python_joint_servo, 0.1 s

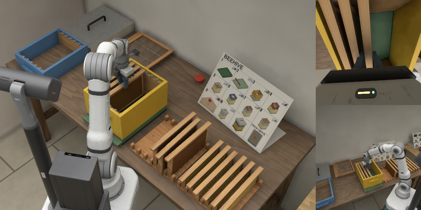R joints -4 15 109 0 56 36, 526 32 190, 0 0 -100, -53 -85 0, 25. Torso joints 349. Base. Camera -817 -396 1552, 67 13 -73, 19 -98 0
arm.servo_j([-0.071, 0.260, 1.902, -0.003, 0.980, 0.629])
arm.gripper.move(0.025)
torso.move(0.349)
base.move(0.000, 0.000, 0.000)

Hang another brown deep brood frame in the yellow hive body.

arm.servo_j([-0.065, 0.233, 1.888, -0.002, 1.021, 0.623])
